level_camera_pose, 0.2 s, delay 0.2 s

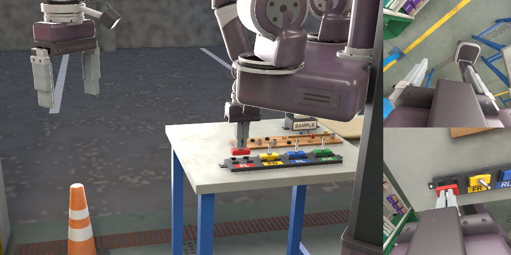R 154 487 1271, 0 100 1, 98 0 22, 7. L -208 206 767, 0 100 0, 53 0 85, 94. Base. Camera 562, 0 33 94, 100 -1 0
R538622568500600501598500522007 L448551442500600500553500585094 B500500500

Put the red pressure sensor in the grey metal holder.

R540625569503600496597498523000
